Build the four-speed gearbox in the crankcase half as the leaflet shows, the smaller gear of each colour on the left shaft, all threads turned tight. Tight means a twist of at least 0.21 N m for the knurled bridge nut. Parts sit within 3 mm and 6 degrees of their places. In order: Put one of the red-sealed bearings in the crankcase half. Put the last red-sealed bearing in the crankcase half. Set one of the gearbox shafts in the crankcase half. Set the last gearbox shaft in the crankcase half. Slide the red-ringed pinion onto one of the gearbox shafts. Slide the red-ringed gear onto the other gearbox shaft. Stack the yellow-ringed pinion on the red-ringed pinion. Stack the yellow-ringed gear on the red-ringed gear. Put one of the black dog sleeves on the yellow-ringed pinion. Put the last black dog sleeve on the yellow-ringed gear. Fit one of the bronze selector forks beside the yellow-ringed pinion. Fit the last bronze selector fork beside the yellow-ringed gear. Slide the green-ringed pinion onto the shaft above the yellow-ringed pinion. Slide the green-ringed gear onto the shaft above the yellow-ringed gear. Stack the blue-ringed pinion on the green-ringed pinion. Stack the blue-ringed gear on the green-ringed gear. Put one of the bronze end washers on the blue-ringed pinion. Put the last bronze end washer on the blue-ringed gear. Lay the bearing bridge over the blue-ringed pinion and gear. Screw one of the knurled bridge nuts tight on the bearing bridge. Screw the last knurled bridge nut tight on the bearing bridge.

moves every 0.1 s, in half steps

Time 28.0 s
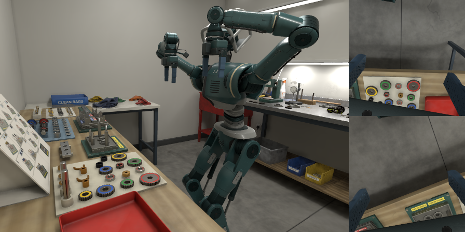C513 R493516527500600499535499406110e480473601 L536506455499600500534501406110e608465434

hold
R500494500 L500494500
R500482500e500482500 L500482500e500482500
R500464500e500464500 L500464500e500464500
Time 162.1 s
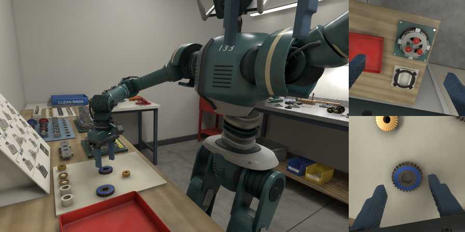C513 R439585421500600500461500408058e445523496 L531488330499600500551501414110e605448324

hold
R500510500
R500522500
R500530500
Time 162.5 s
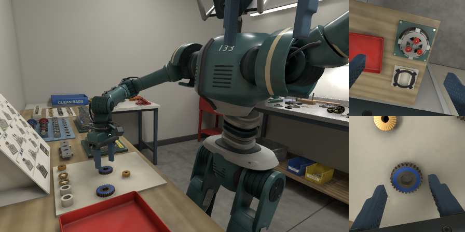C513 R438587421500600500461499408058e445524496 L531488330499600500551501414110e605448324

R500532500
R500526498
R500516500500500500460
R500508500500500500460
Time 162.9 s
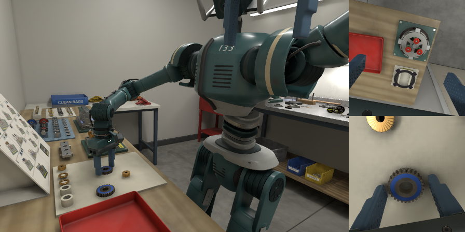C513 R438593421500600500461500408054e446526495 L531488330499600500551501414110e605448324

R500504500500500500460
R500500500500500500460
R500500500500500500490
R500500500500500500490
R500500500500500500490
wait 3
R500488500
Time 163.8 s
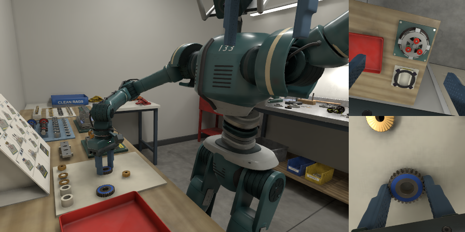C513 R438593421500600500461500408046e446526495 L531488330499600500551501414110e605448324

R500472502
R496446512
R492426526
R484420544
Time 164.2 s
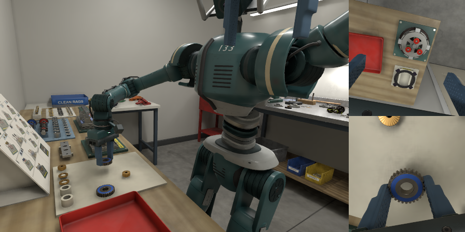C513 R438583423500600500461499408046e446522499 L531488330499600500551501414110e605448324

R479424560
R473434574500502500500
R471444582e523450572
R469454586
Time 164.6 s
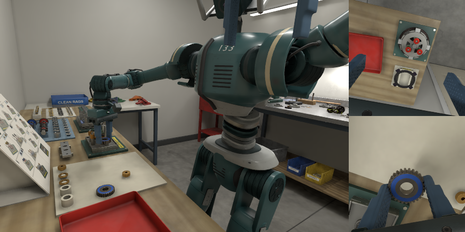C513 R432568439499600499461499408046e449513512 L531488330499600500551501414110e605448324

R469462588
R467468592
R467474594
R465480596
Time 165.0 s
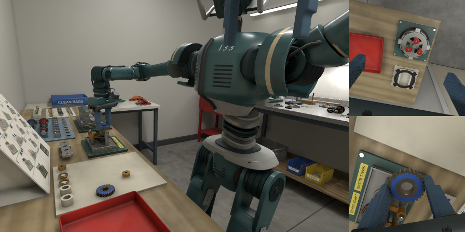C513 R425561458499600499461499408046e457504527 L531488330499600500551501414110e605448324

R465486594
R467494588
R473502578
R480512554
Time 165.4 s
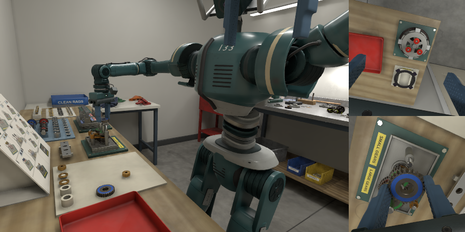C513 R418559477499600500461499408046e466498536 L531488330499600500551501414110e605448324

R490516528
R496512510
hold
hold
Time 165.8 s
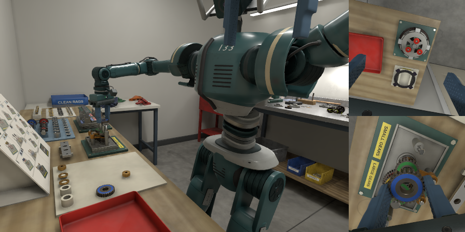C513 R417562481499600500461500408046e468497537 L531488330499600500551501414110e605448324

hold
R500508500
R500520500
R500526500
R500528500
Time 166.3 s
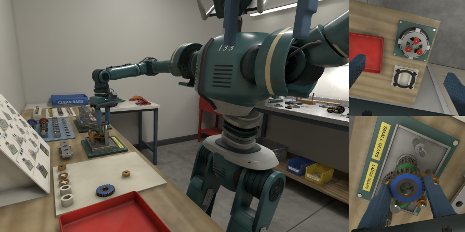C513 R417565481499600500461500408046e467498536 L531488330499600500551501414110e605448324

R498532500
R500538500
R500532500
R500520500
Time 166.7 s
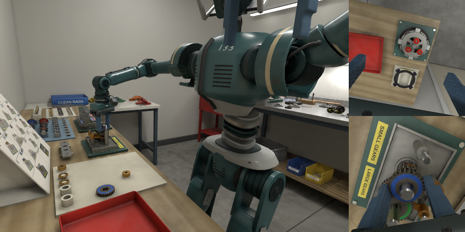C513 R417573481499600500461500408046e466500536 L531488330499600500551501414110e605448324

R500508500
hold
hold
R500500500500502500510
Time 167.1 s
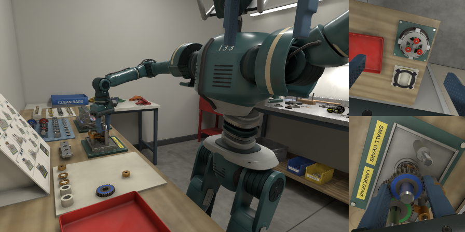C513 R417574481499600500461500408046e466500535 L531488330499600500551501414110e605448324

R500500500500502500507
hold
hold
hold
hold
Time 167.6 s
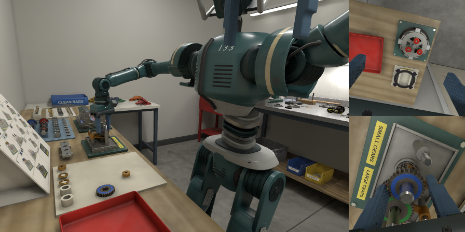C513 R417574481499600500460500408053e466500535 L531488330499600500551501414110e605448324

R500484500500500500510
R502468496
R508452482
R514446462
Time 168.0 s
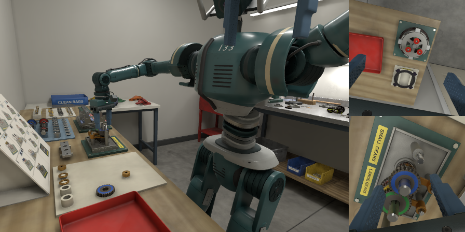C513 R418566479499600500460500408063e466499536 L531488330499600500551501414110e605448324

R523454434500502500500
R531468412
R537484398500502500500e452526450
R537496394500502500500e445528436
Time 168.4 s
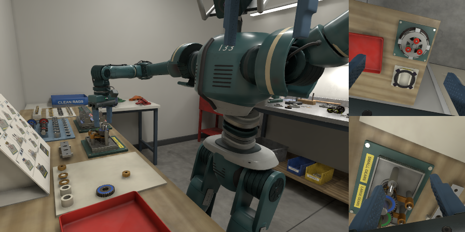C513 R425560459499600500459500409063e459503529 L531488330499600500551501414110e605448324

R537504394500502500500
R537510394500504500500
R539516394
R537520394500502500500
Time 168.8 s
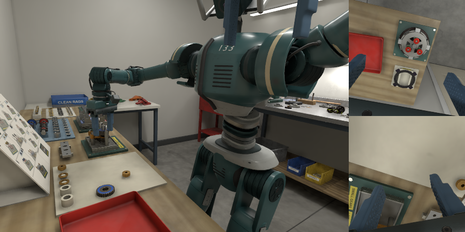C513 R433563436499600500456500410063e448511513 L531488330499600500551501414110e605448324

R537522396500502500500
R537524396500504500500e471528404
R535530398
R535534398498502500500
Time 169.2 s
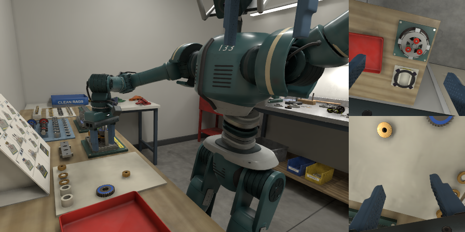C513 R440569414500600501455500411063e442517491 L531488330499600500551501414110e605448324

R535538400498502500500
R535542402498504500500
R531550410
R527556424
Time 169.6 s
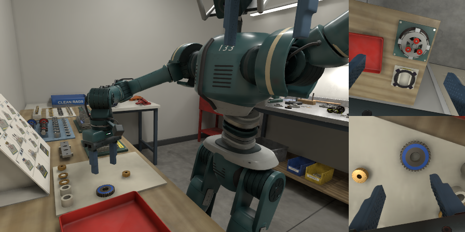C513 R448578394500600500453500412063e443525471 L531488330499600500551501414110e605448324

R518550452e512518454
R508538476498502500500
R500518492
hold
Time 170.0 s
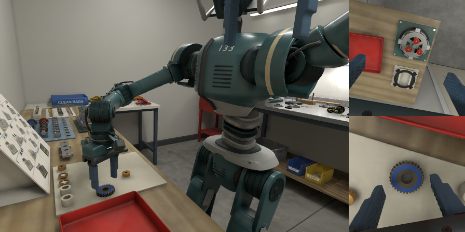C513 R449585389500600499452500412063e445528464 L531488330499600500551501414110e605448324

hold
hold
R500512500
R500522500
R500530500
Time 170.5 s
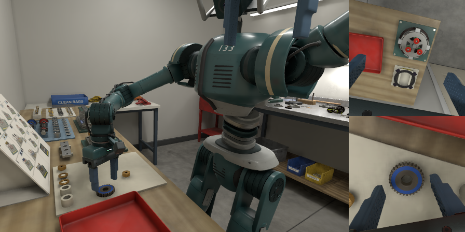C513 R449587389500600499452499412063e445529464 L531488330499600500551501414110e605448324

R500532500
R500528500
R500516500500500500460
R500506500500500500460
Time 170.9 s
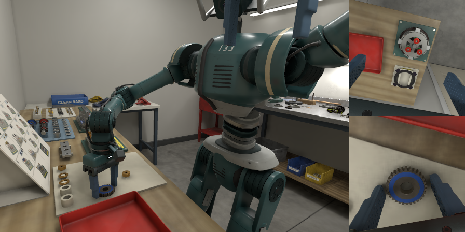C513 R449593389500600499452500412060e446531464 L531488330499600500551501414110e605448324

R500502500500500500460
R500502500500500500460
R500502500500500500490
R500502500500500500490
R500502500500500500490
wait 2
R498490506
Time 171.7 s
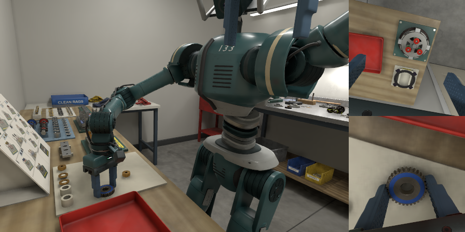C513 R449593389500600500452500412051e446531464 L531488330499600500551501414110e605448324

R494476518
R484460542
R475450566
R469448582e483464582
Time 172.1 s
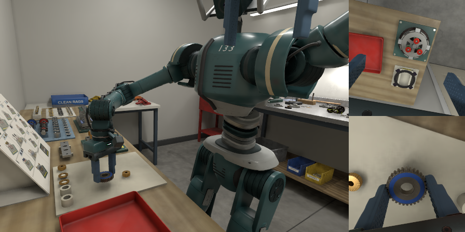C513 R445584399500600499452499412051e444528473 L531488330499600500551501414110e605448324

R465450592
R465454596
R465454594
R465456594
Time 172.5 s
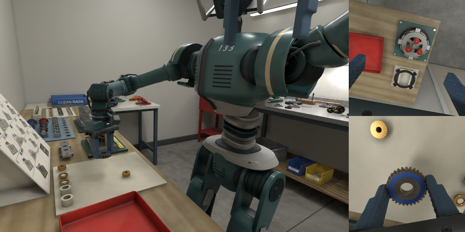C513 R438574420500600499452499412051e443520493 L531488330499600500551501414110e605448324

R463458596
R463460598
R465462598
R463464596502500500500
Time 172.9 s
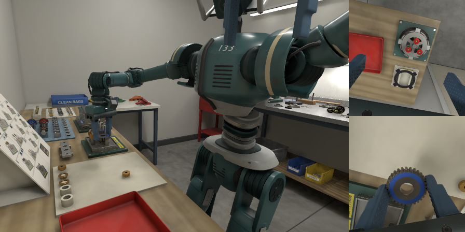C513 R430566441499600499452499412051e448512512 L531488330499600500551501414110e605448324

R463466596
R463468598
R463468600
R461472600
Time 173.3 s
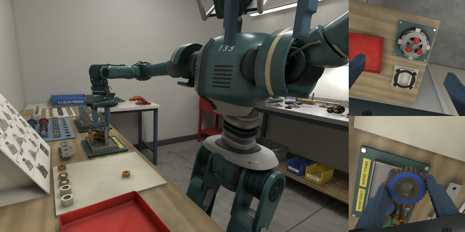C513 R422559462499600500452500412051e457504527 L531488330499600500551501414110e605448324

R461476600
R461482600
R461490598
R467506588
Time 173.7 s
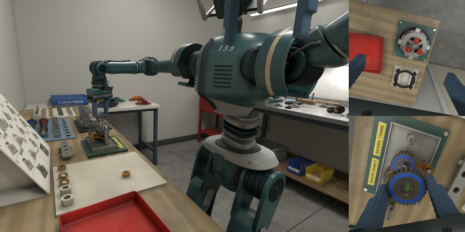C513 R414556484499600500452500412051e467498536 L531488330499600500551501414110e605448324

R473520572
R484528544
R492528518
R498518504
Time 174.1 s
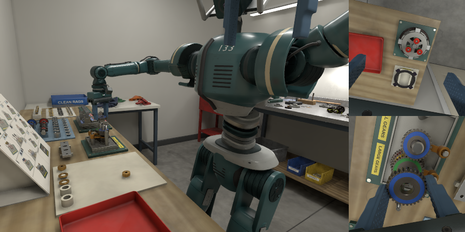C513 R411562492499600501452500412051e470496538 L531488330499600500551501414110e605448324

R500506500
hold
hold
R500508500
R500518500
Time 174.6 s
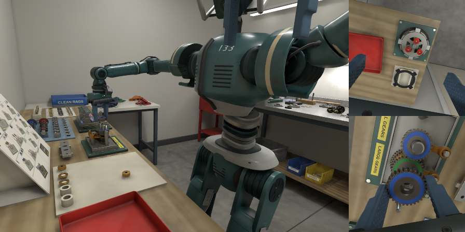C513 R411562492499600501452500412051e469496538 L531488330499600500551501414110e605448324

R500526498
R498528500
R500532502
R500536500
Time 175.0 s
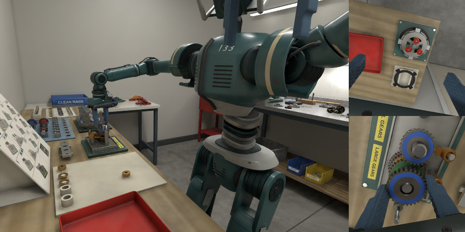C513 R411569492499600501452500412051e469497537 L531488330499600500551501414110e605448324

R500532500
R500520498
R500508498
hold
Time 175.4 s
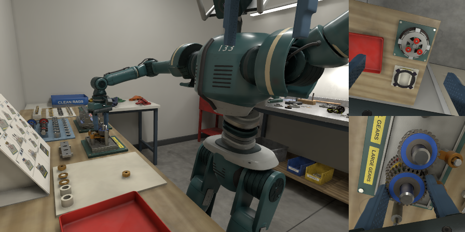C513 R411574492499600501452500412051e468499537 L531488330499600500551501414110e605448324

hold
R502500500500500500510
R502500500500500500507
hold
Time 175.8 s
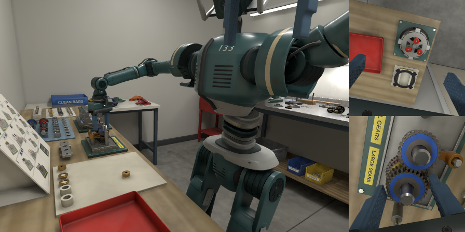C513 R411574492499600501452500412058e468499537 L531488330499600500551501414110e605448324

hold
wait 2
R500484502
R500468500
R500456490
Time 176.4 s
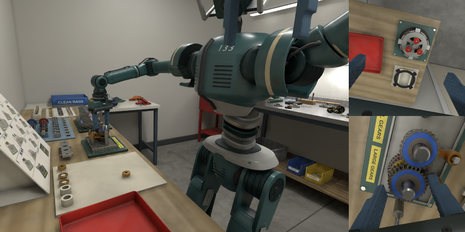C513 R411570492499600501452500412058e469498537 L531488330499600500551501414110e605448324

R500452476
R498462448
R495480418500498500483e460520468
R495498398
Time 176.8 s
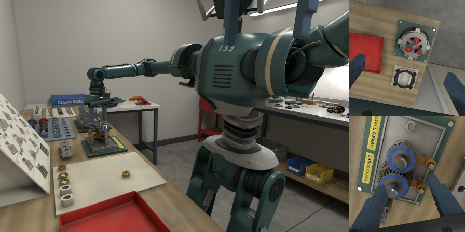C513 R410563481499600500453500412054e464500534 L531488330499600500551501414110e605448324

R493510392500500500500
R495520390
R495524390
R495528392
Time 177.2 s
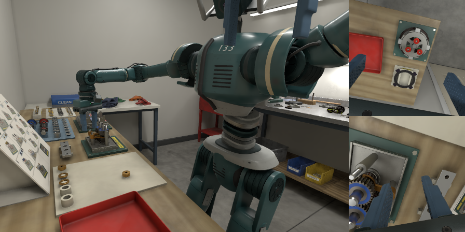C513 R409566458500600500452500412041e452508520 L531488330499600500551501414110e605448324

R495532392
R495534392
R495534394
R495536394e473524406
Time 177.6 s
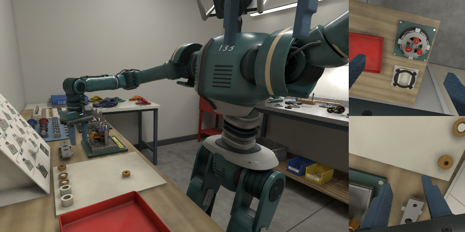C513 R408574435500600500452500412041e444515501 L531488330499600500551501414110e605448324

R495538396e479520404
R493538400
R495538408
R497532432
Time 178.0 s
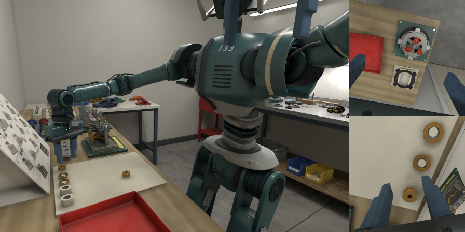C513 R407582414500600500452500412041e441520480 L531488330499600500551501414110e605448324

R500522460
R498510484
R498504496
hold
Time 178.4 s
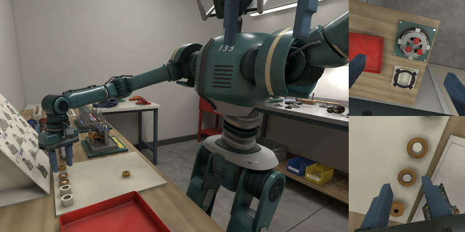C513 R407585408500600500452500412041e441521474 L531488330499600500551501414110e605448324

hold
R500508500
R500518500
R502526498
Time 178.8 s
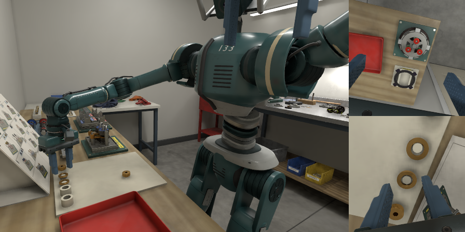C513 R407587408500600500452500412041e442522474 L531488330499600500551501414110e605448324

R502528498
R500522500
R498514502500500500460
hold
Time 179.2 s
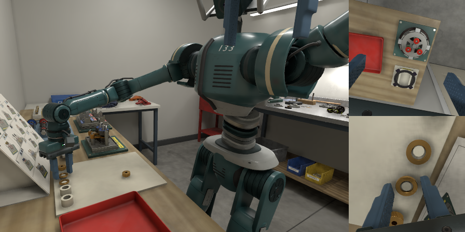C513 R407592408500600500452500412034e442524473 L531488330499600500551501414110e605448324

R500502500500502500500
hold
hold
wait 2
R500488502
